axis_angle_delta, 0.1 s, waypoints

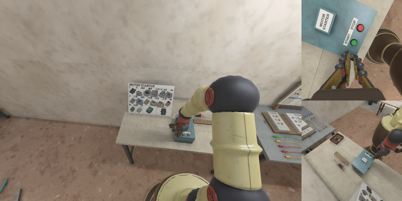R 455 -50 122, 0 0 -100, -96 -27 0, 8. Base. Camera 54 186 972, 67 -4 -75, -6 -100 0

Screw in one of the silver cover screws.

position: 0.5 -0.1 -0.1; rotation: 0.00 0.00 -1.00 44.8; gripper: 0.1
base: 0.0 0.1 0.0
